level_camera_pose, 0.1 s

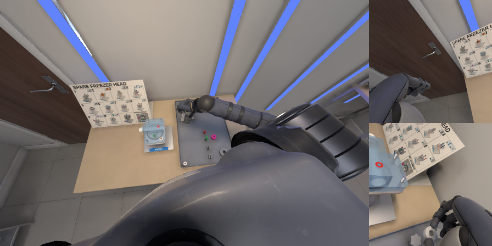R -3 608 368, -2 100 2, -76 -3 65, 7, tips 18 31 106, 19 63 107, 6 44 66, -10 42 59, -22 41 54. L -568 256 39, 0 100 0, 48 0 -88, 96, tips 15 12 123, 21 -106 124, 4 -106 125, -13 -107 122, -28 -104 102. Base. Head -29 62. Camera 792, 0 89 46, 100 0 0
R499652342498600502424497565007t500500500i500500500m500500500r500500500l500500500 L358564260500600500548500412096t500500500i500500500m500500500r500500500l500500500 B500500500 E500500

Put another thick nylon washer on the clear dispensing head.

R489649335498600501415497552003t500502499i500497499
